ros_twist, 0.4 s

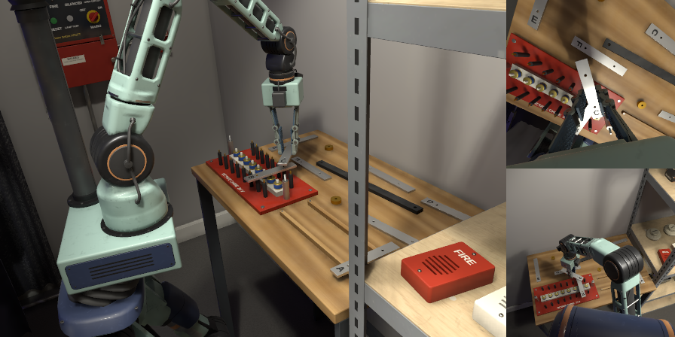R 434 215 100, 1 0 -100, 85 -52 1, 24. Base. Camera 109 -840 577, 19 88 -44, 96 -25 -10

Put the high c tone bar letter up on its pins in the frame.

twist: {linear: {x: -0.082, y: -0.116, z: 0.013}, angular: {x: 0.01, y: 0.01, z: -1.42}}
gripper: {position: 0.014}
cmd_vel: {linear: {x: 0.000, y: 0.000}, angular: {z: 0.000}}
